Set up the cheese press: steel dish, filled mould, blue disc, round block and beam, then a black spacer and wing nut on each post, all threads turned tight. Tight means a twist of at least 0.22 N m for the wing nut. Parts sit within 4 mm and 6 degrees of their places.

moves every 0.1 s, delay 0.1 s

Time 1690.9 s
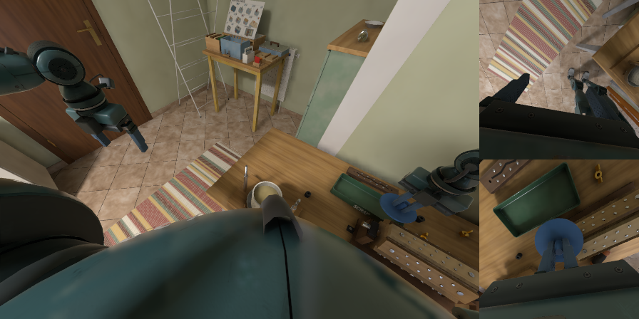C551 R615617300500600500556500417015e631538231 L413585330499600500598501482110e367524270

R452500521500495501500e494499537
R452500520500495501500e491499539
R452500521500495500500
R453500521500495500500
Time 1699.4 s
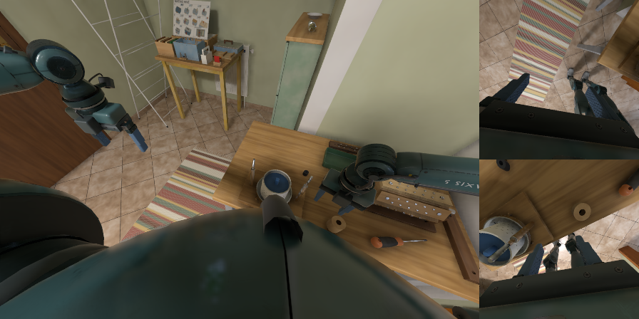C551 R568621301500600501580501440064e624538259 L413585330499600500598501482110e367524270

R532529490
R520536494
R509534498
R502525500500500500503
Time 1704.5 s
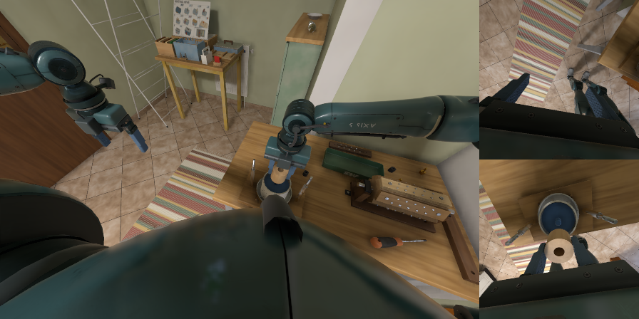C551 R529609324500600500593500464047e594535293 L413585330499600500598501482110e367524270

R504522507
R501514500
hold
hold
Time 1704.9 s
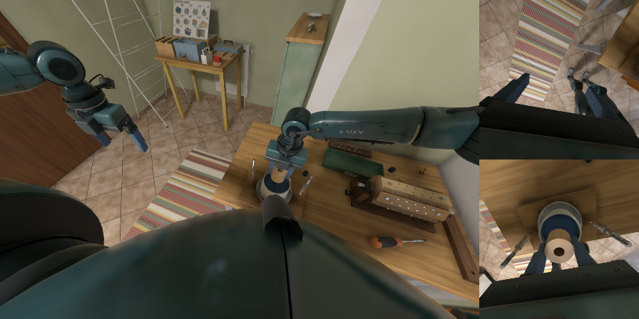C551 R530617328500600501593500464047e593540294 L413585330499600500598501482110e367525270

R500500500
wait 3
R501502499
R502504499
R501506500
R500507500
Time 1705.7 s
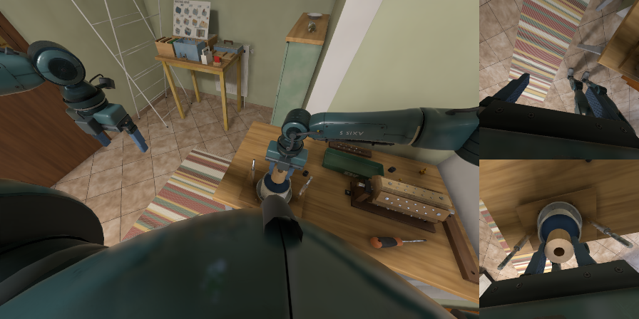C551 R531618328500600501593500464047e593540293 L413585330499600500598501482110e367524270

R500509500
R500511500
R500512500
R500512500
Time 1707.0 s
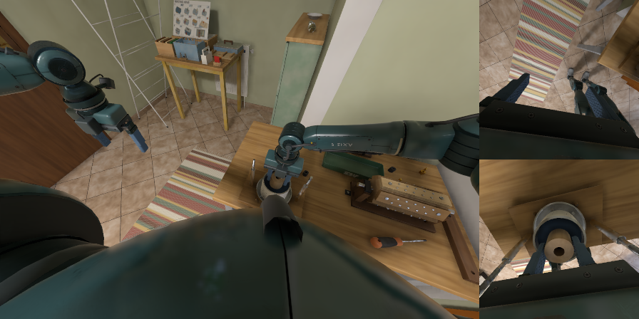C551 R531627328500600501593500464054e591546294 L413585330499600500598501482110e367524270

hold
hold
hold
R498492493
R494485483
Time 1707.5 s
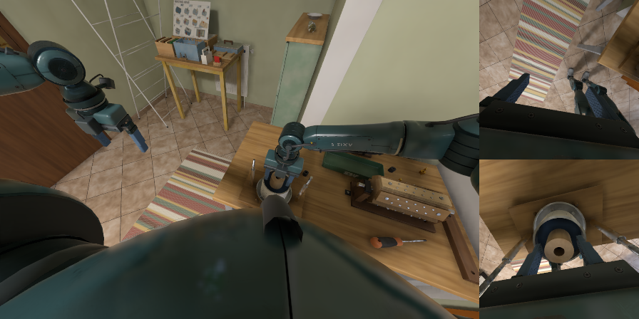C551 R531627328500600501593500464066e591546294 L413585330499600500598501482110e367524270

R488487469
R485494458500502500500e501494500
R490499453499510500500
R499501456499519499500
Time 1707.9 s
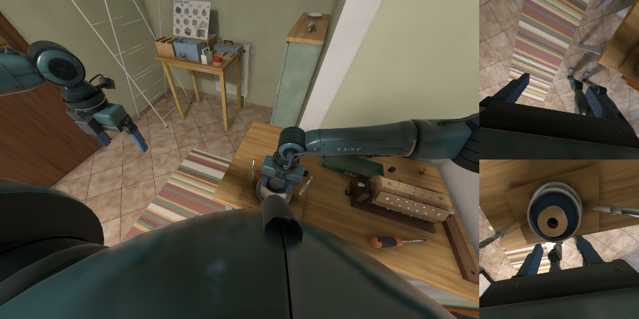C551 R526623315500600501593501463066e593543293 L413585330499600500598501482110e367524270

R512502467499527499500
R523503479500532499500
R528504488500535499500
R529504492499536500500
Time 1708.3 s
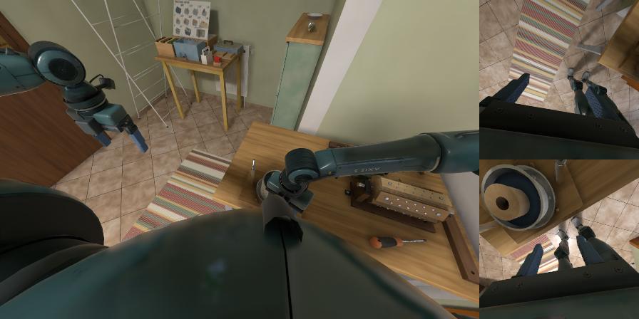C551 R530623301501600501572500431066e599544289 L413585330499600500598501482110e367525270

R530504493499535500500
R530503494500535499500
R529503494500535498500
R529504494500535499503
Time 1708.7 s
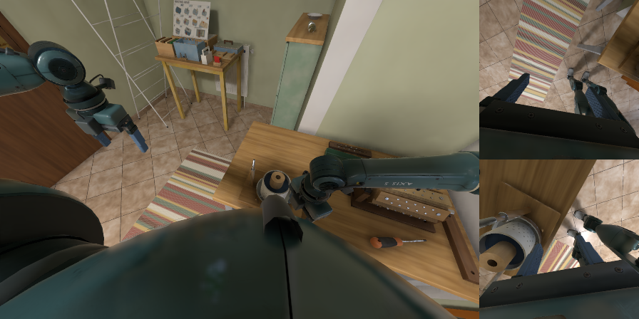C551 R543625297501600500526500403066e611547278 L413585330499600500598501482110e367525270

R530503494500535499500e520498473
R530503494500535499500
R529503494500535499500
R529503494500535498500
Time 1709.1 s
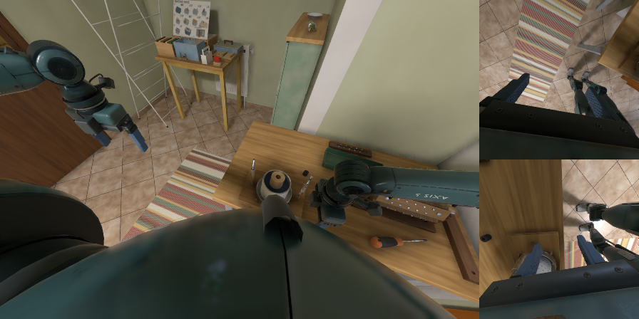C551 R557626295502600499472500404069e620546266 L413585330499600500598501482110e367524270

R530504494500535498500
R530504494501535499500
R530503494501535499500
R530503493500535499500
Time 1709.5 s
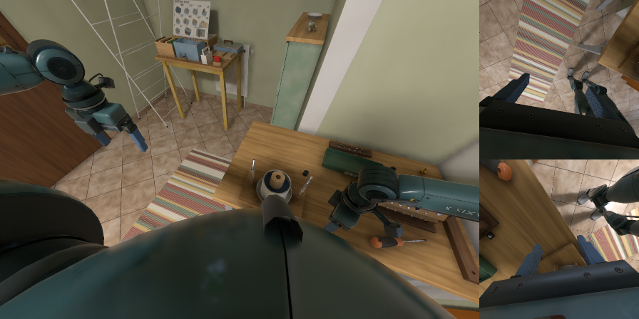C551 R570628292503600499427501432069e626546252 L413585330499600500598501482110e367524270

R529504494500534498500e507495476
R529504494501534498500e505495477
R530503494501535499500e505495474
R530503494501535499500e503496477
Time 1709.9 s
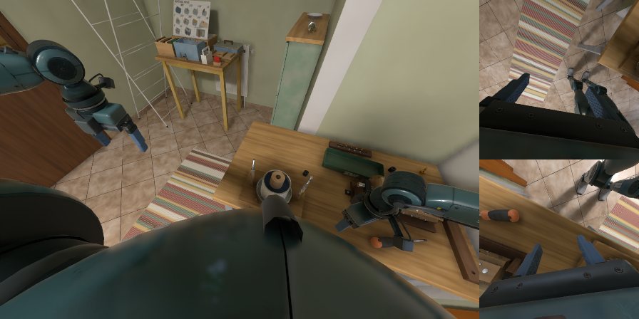C551 R583629289503600498402503479069e629545241 L413585330499600500598501482110e367524270

R529504494501535499500
R529504494500535499500
R530503494500535498500
R530503494501535498500
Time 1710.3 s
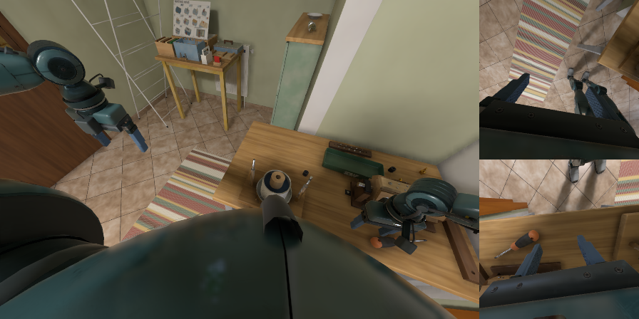C551 R597631286503600498406504532069e630543230 L413585330499600500598501482110e367524270

R530504494501535499500
R530503494501534499500
R530503494501534498500
R530504494501535498503
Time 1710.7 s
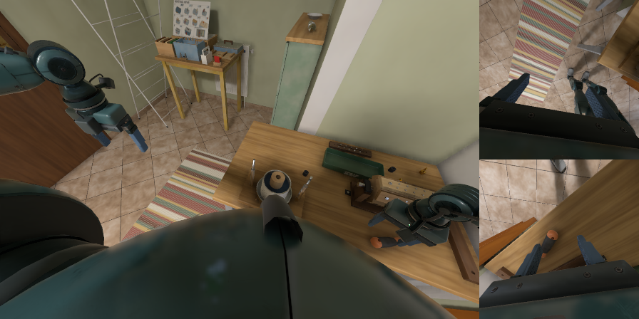C551 R610632283504600498436504576069e630542223 L413585330499600500598501482110e367524270

R530504494501535498500
R530503494501535498500
R530503494501535498500
R530503494502535499500
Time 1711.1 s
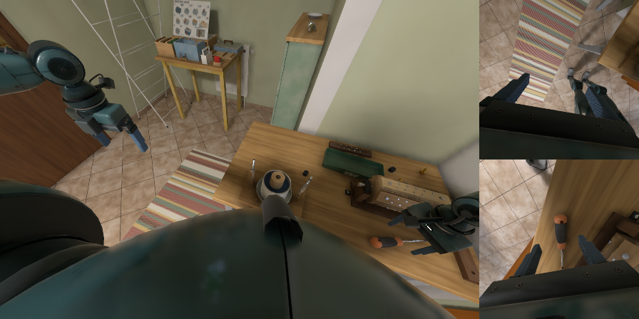C551 R623634280505600497484503599072e630541219 L413585330499600500598501482110e367524270

R530503494502534499500
R530504494501534498500
R530504494501535498500
R530503494502535498500
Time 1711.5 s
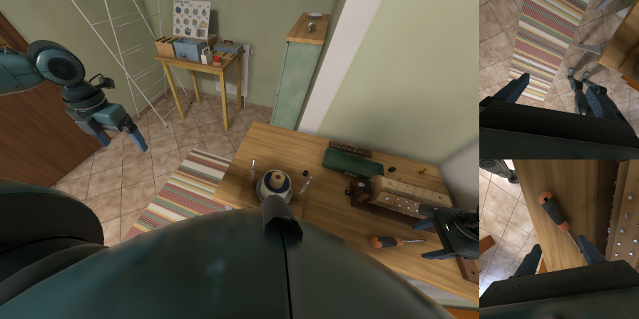C551 R637635278505600497537501593072e630540217 L413585330499600500598501482110e367524270

R530503494502535498500
R530503494502535499500
R530503494502534499500
R528503495501532498500
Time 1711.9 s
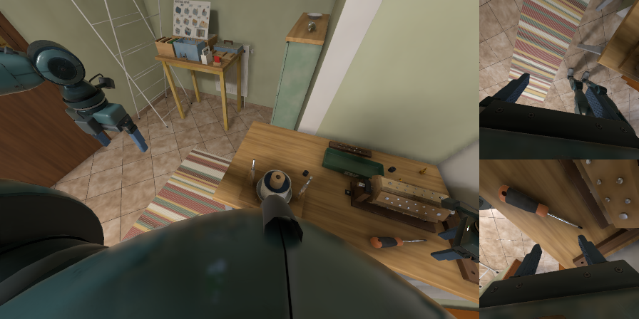C551 R650636275505600498580497560072e630540217 L413585330499600500598501482110e367524270

R517502497501520498500
hold
R500500499500500500500
hold
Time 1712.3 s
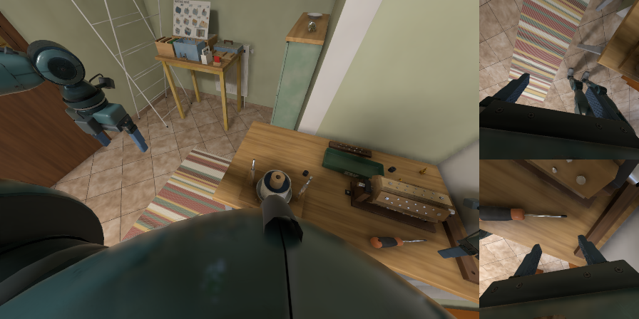C551 R658637273507600498594494533072e630541218 L413585330499600500598501482110e367524270

hold
hold
hold
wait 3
R513502498501515499500
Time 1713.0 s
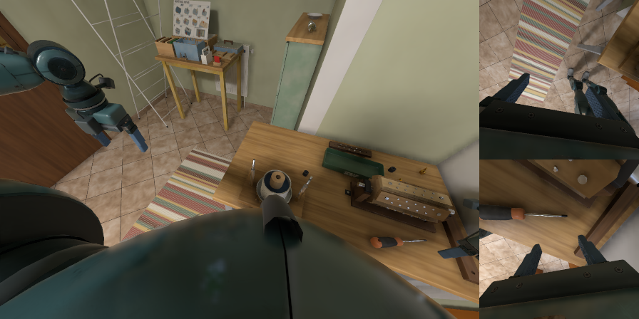C551 R658637273506600498594495534072e630541218 L413585330499600500598501482110e367524270

R526503495502530499500
R531504494502535499500
R530504494502534498500
R525503495502530498500
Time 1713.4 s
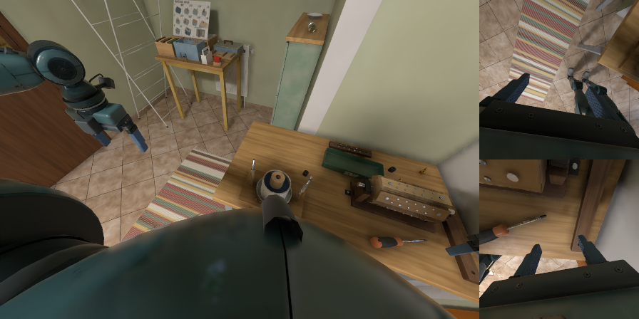C551 R668639271506600498599493491072e630542220 L413585330499600500598501482110e367524270

R519502496501523499500
R511501497500513499500
R504500499
hold
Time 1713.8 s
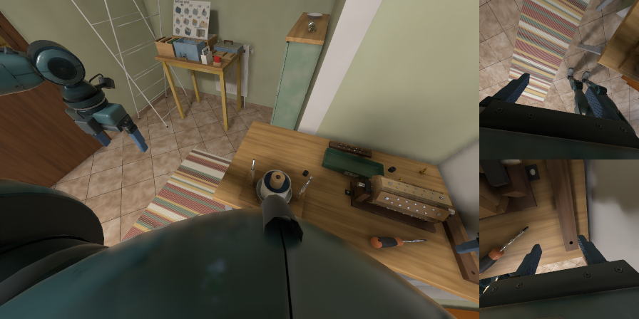C551 R675640269507600497593492463072e630544224 L413585330499600500598501482110e367524270

hold
hold
R505509504
R511518507
R513526509500500500500
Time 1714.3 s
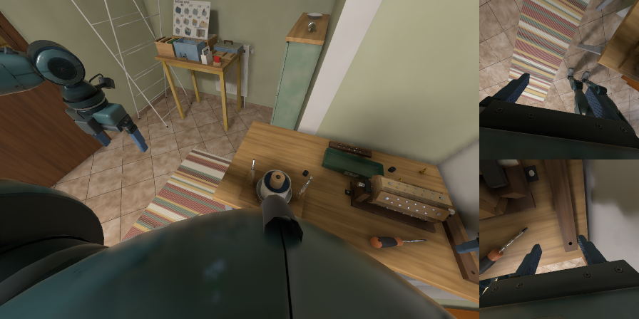C551 R676641270508600497593492463072e630545226 L413585330499600500598501482110e367524270

R513528509
R508526506
R503520502
R501511499
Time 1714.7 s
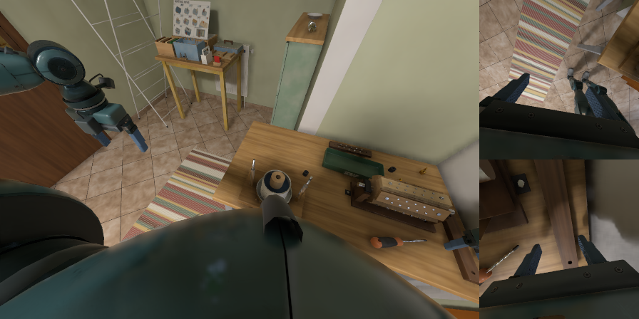C551 R681652273507600497593493463072e628556238 L413585330499600500598501482110e367524270

hold
hold
R500500501500501500460
R500500501500501500460
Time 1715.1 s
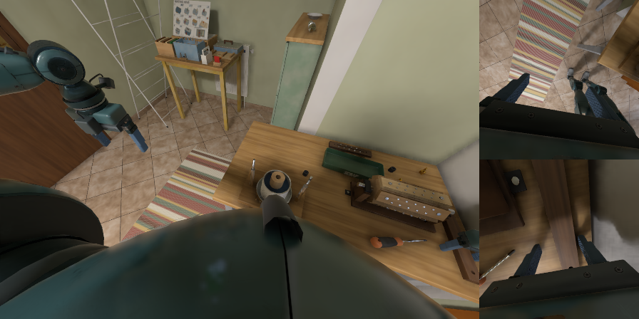C551 R681655273507600497593492463072e627558239 L413585330499600500598501482110e367524270

R500500500500500500460
R500500499500500500460
R499500500500500500460
R499500500500500500461
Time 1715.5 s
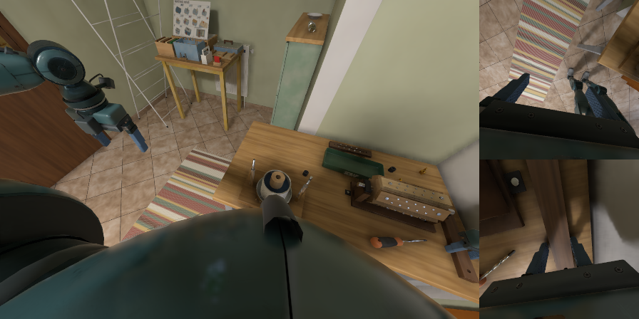C551 R681655273507600497592492463039e627558239 L413585330499600500598501482110e367524270

hold
hold
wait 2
R500488500
R501474500
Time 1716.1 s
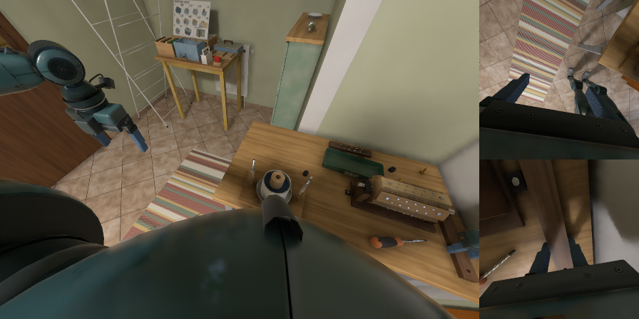C551 R681655273507600497592492463035e627558239 L413585330499600500598501482110e367524270

R501459500
R500450501
R500447501
R497448501500498500500
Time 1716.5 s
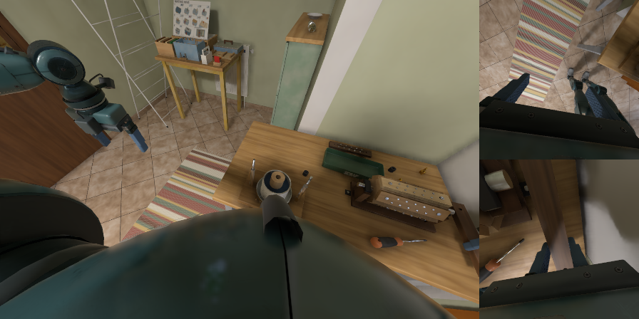C551 R681639273508600497592492463035e630547230 L413585330499600500598501482110e367524270

R487453504500489501500
R475461508499479502500
R466475512498471502500
R460488514498467502500
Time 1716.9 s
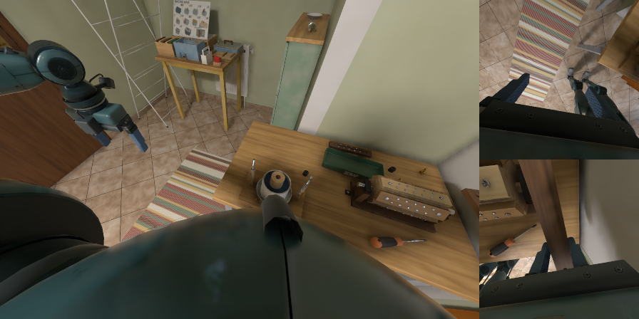C551 R675618275507600498597492479035e630540219 L413585330499600500598501482110e367524270

R458493514498466502500
R458494513498466502500
R458494513498465502500
R458494513498465502500
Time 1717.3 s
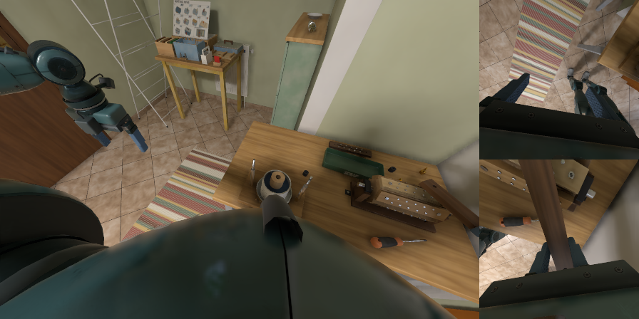C551 R658614281507600498595494530035e630538215 L413585330499600500598501482110e367524270

R458493514499465502500
R458493514499466503500
R458493513498466502500
R458493513499465502500
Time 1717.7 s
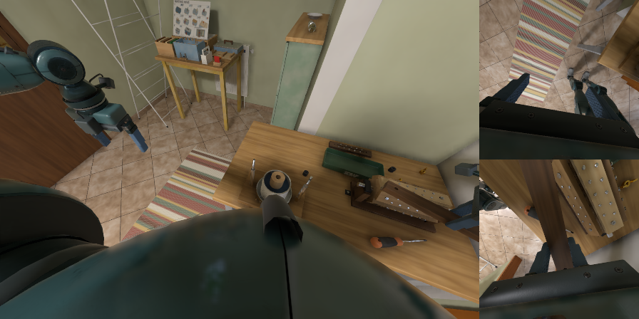C551 R639611287505600498566498575035e630538216 L413585330499600500598501482110e367524270

R458494513499465502500
R459494513499466502500
R458493514499466502500e502502520
R458493513499466502500e502500523
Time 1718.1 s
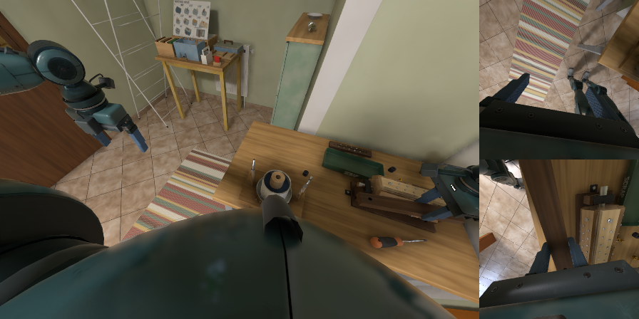C551 R621608293505600498518501598035e630540222 L413585330499600500598501482110e367524270

R459493513499465502500
R459493513499465502500
R458493513499466501500
R458493513499466501500
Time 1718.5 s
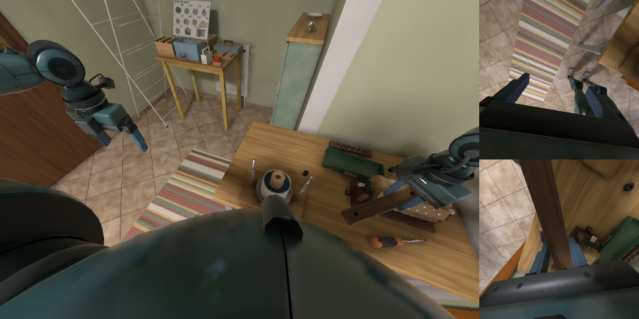C551 R602605299504600498465503594035e630540233 L413585330499600500598501482110e367524270

R459492514499465502500
R459493514499465502500
R459493513500466502500
R458493513500466502500e487498537
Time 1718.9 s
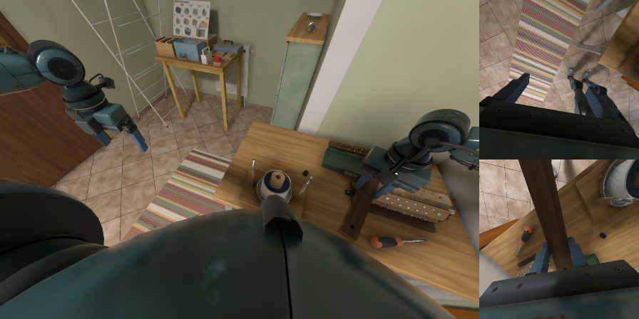C551 R584602305503600498422504562035e628542248 L413585330499600500598501482110e367524270

R458493513499465501500e485497538
R459493513499465501500e481498539
R459494513500466502500e481499535
R459494513500466502500
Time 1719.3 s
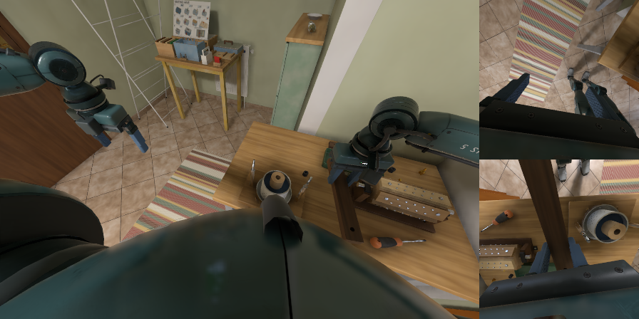C551 R565600311503600498401503514035e621542264 L413585330499600500598501482110e367524270

R459492514500466501500
R459492514500465501500
R459494513500465501500
R459494513500465501500
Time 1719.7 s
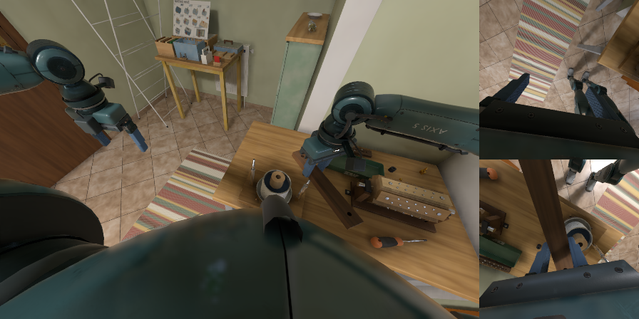C551 R547596317502600499408501461035e610540280 L413585330499600500598501482110e367524270

R459493514500466502500
R459494514500466502500
R462503512501468501500
R468512510501473501500
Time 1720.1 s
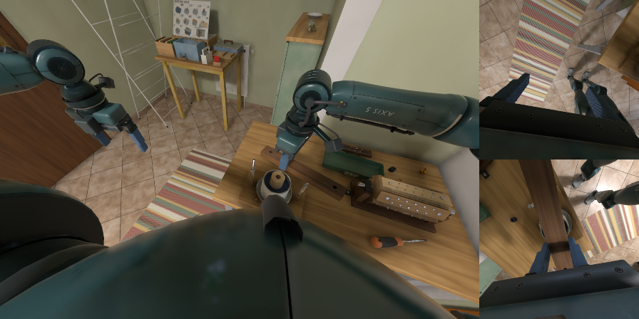C551 R528594323501600499440500420035e595540292 L413585330499600500598501482110e367524270

R481519506500484501500e483505509
R494520502e493506503
R500513500
hold
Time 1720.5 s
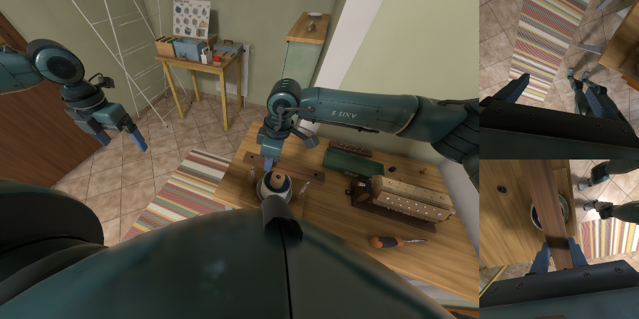C551 R519601326500600500464500407035e587543296 L413585330499600500598501482110e367524270

hold
hold
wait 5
R501499500
hold
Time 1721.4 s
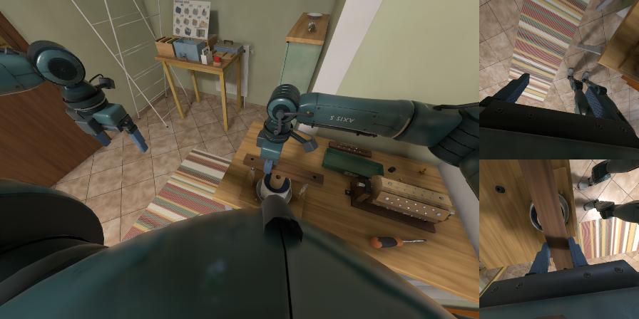C551 R519602326500600500463500407035e587544296 L413585330499600500598501482110e367524270

hold
hold
R503501507500500499500
R506502514
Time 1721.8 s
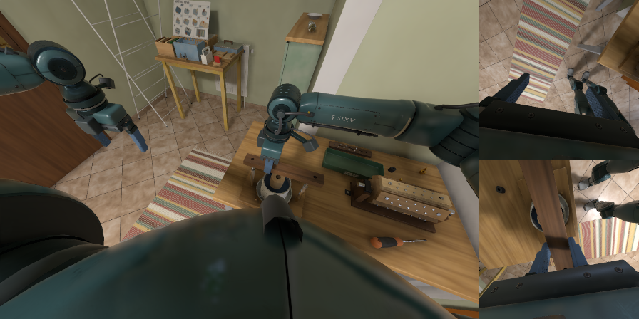C551 R520602326500600500463500407035e588543296 L413585330499600500598501482110e367524270

R506501513500501500500
R504501509
R502502504
R500503501
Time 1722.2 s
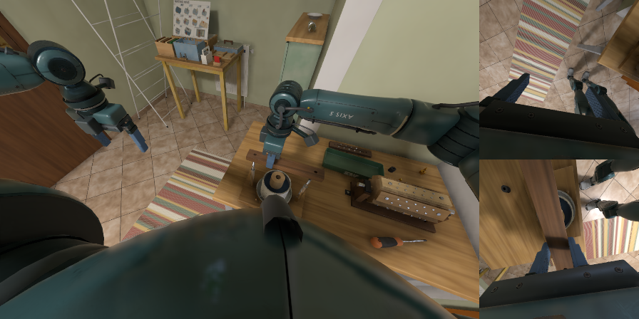C551 R522603331500600500462500407035e587544296 L413585330499600500598501482110e367524270

R500504500
R500504500
R500504499
R500504499500501500500
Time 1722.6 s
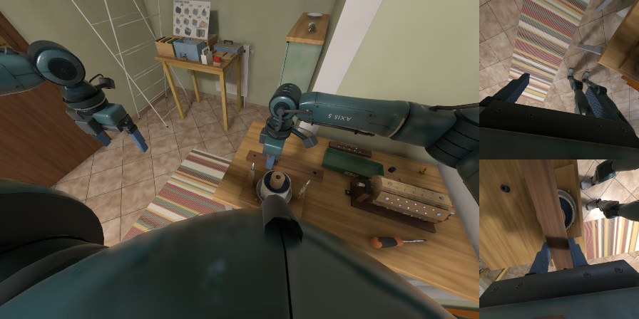C551 R522605331500600500462500407035e587544296 L413585330499600500598501482110e367524270

R500504500500500500500
R500503501500498500500
R500503500500499499500
R500502500
